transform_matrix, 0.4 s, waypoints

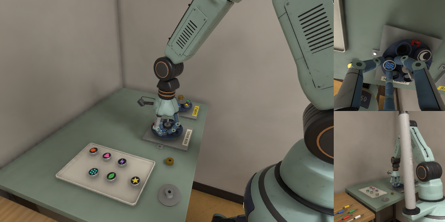R 406 -45 55, 0 0 -100, -10 -100 0, 27, tips 0 -21 146, 18 11 147, -19 11 146. Base. Camera 171 424 456, 38 -77 -51, -88 -47 7
matrix: 0.995 -0.098 0.004 0.406 -0.098 -0.995 0.001 -0.045 0.004 -0.001 -1.000 0.055; gripper: 0.027; thumb: 0.000 -0.021 0.146; index: 0.018 0.011 0.147; middle: -0.019 0.011 0.146
base: 0.000 0.000 0.000

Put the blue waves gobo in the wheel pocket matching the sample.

matrix: 0.999 0.034 0.004 0.403 0.034 -0.999 0.001 -0.023 0.004 -0.001 -1.000 0.065; gripper: 0.033; thumb: 0.000 -0.025 0.146; index: 0.021 0.013 0.146; middle: -0.021 0.012 0.146
